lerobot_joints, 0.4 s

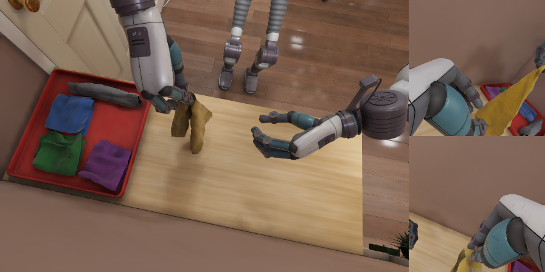R joints 135 61 -90 105 86 -62 53, 780 -235 355, -1 34 -94, 100 2 -1, 0, tips 19 51 154, 30 62 155, 4 59 154. L joints 118 44 -97 97 134 -24 21, 771 -43 236, -33 -81 -49, -93 37 1, 21, tips 22 -38 152, 29 -78 154, 6 -80 154. Torso joints 400. Base. Camera 980 -177 765, -29 -1 -96, -14 99 3
{"right_j1.pos": 134.5, "right_j2.pos": 60.9, "right_j3.pos": -89.5, "right_j4.pos": 104.6, "right_j5.pos": 86.1, "right_j6.pos": -62.2, "right_j7.pos": 52.7, "right_grip.pos": 0, "right_thumb_x.pos": 18.5, "right_thumb_y.pos": 51.0, "right_thumb_z.pos": 153.6, "right_index_x.pos": 30.4, "right_index_y.pos": 61.7, "right_index_z.pos": 154.7, "right_middle_x.pos": 4.4, "right_middle_y.pos": 59.5, "right_middle_z.pos": 154.1, "left_j1.pos": 118.5, "left_j2.pos": 43.7, "left_j3.pos": -96.7, "left_j4.pos": 96.7, "left_j5.pos": 133.8, "left_j6.pos": -23.6, "left_j7.pos": 21.0, "left_grip.pos": 17, "left_thumb_x.pos": 21.6, "left_thumb_y.pos": -38.2, "left_thumb_z.pos": 152.5, "left_index_x.pos": 29.4, "left_index_y.pos": -77.9, "left_index_z.pos": 153.8, "left_middle_x.pos": 5.8, "left_middle_y.pos": -80.3, "left_middle_z.pos": 154.1, "t1.pos": 400.4, "forward.pos": 0.0, "left.pos": 0.0, "turn_left.pos": 0.0}

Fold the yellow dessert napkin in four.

{"right_j1.pos": 135.6, "right_j2.pos": 60.8, "right_j3.pos": -90.2, "right_j4.pos": 107.9, "right_j5.pos": 78.7, "right_j6.pos": -65.5, "right_j7.pos": 66.4, "right_grip.pos": 0, "right_thumb_x.pos": 26.3, "right_thumb_y.pos": 88.5, "right_thumb_z.pos": 135.9, "right_index_x.pos": 28.1, "right_index_y.pos": 37.0, "right_index_z.pos": 142.9, "right_middle_x.pos": 6.9, "right_middle_y.pos": 48.8, "right_middle_z.pos": 147.9, "left_j1.pos": 117.2, "left_j2.pos": 43.1, "left_j3.pos": -97.3, "left_j4.pos": 97.0, "left_j5.pos": 133.1, "left_j6.pos": -19.4, "left_j7.pos": 22.5, "left_grip.pos": 20, "left_thumb_x.pos": 21.6, "left_thumb_y.pos": -35.2, "left_thumb_z.pos": 153.5, "left_index_x.pos": 29.4, "left_index_y.pos": -79.9, "left_index_z.pos": 154.9, "left_middle_x.pos": 5.8, "left_middle_y.pos": -81.1, "left_middle_z.pos": 154.6, "t1.pos": 400.4, "forward.pos": 0.0, "left.pos": 0.0, "turn_left.pos": 0.0}
